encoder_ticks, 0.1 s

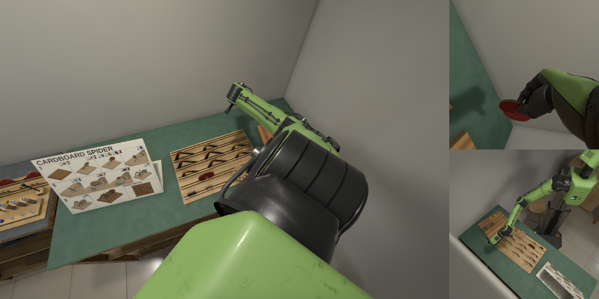R joints 6 49 72 -55 16, 444 -664 241, -25 -59 -77, 91 -42 3, 1, tips 15 39 125, 23 55 126, 6 56 125, -10 43 56. Torso joints 919. Base. Head -52 58. Camera 93 -55 860, 33 -42 -85, -79 -62 0
2122,2606,2864,1417,2231,1,15,39,125,23,55,126,6,56,125,-10,43,56,919,0,0,2048,1456,2707

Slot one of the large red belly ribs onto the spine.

2125,2604,2860,1417,2235,0,16,51,120,22,49,124,5,51,123,-10,42,56,919,0,0,1978,1457,2707
